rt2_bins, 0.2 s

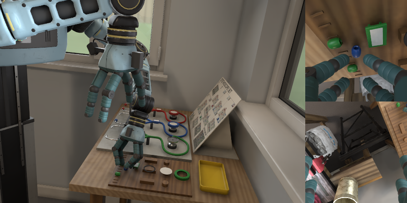R 535 -69 334, 0 0 -100, 0 100 0, 112, tips 19 -66 131, 19 66 131, -19 66 131, -19 -66 131. L 401 148 31, 7 -46 -88, 99 14 0, 17, tips 19 17 131, 19 -17 131, -19 -17 131, -19 18 131. Base. Camera 868 -474 522, -49 81 -31, 83 54 9

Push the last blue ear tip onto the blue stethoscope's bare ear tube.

0 128 128 128 128 128 128 0 128 128 128 128 128 128 128 128 128 128 128 128 128 128 124 128 128 128 215 128 128 128 128 128 128 128 128 128 128 128 128 128 128 128
